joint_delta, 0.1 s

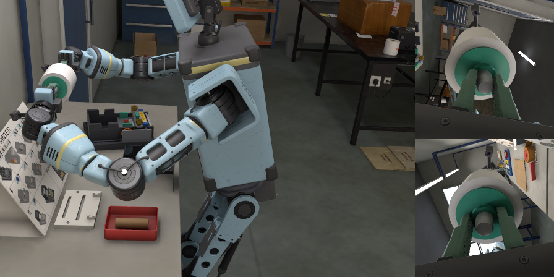R joints 75 35 -48 83 140 -58 22, 541 -69 370, -2 100 0, 0 0 -100, 35. L joints 69 33 -42 84 141 -58 19, 538 75 371, -1 -99 11, 0 11 99, 22. Torso joints 488. Base. Camera 173 1577 959, -8 -90 -44, -100 6 7

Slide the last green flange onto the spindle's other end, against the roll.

R500500498503497503503490 L494495505502506504494478 B500500500
